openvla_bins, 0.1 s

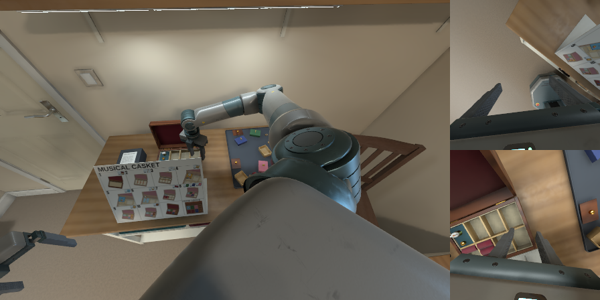R -152 31 840, -1 61 79, 92 32 -24, 58. L -550 348 461, 0 61 79, 64 -61 47, 128. Base. Head -50 52. Camera 769, 0 -61 -79

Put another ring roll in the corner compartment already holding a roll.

150 127 129 128 137 138 116 128 128 128 128 128 128 255 128 128 128 128 128
